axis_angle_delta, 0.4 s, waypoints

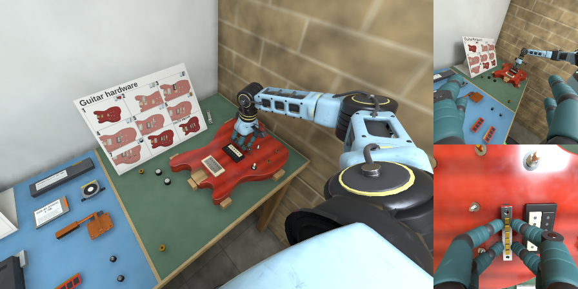R 463 -452 71, -1 0 -100, 1 100 0, 9, tips 19 -11 131, 19 14 132, -19 15 131, -19 -10 131. L 352 362 359, 36 -92 -14, -85 -38 37, 112, tips 19 66 131, 19 -66 131, -19 -66 131, -19 66 131. Base. Head -38 49. Camera 114 -48 664, 52 -40 -75, -61 -79 0

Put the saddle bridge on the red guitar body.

right position: 0.0 0.0 -0.9; gripper: 0.0; thumb: 0.0 0.9 -0.4; index: 0.0 -1.5 -0.6; middle: 0.0 -1.3 -0.5; ring: 0.0 1.3 -0.6
left rotation: 0.64 0.76 -0.09 0.1
base: 0.0 0.0 0.0
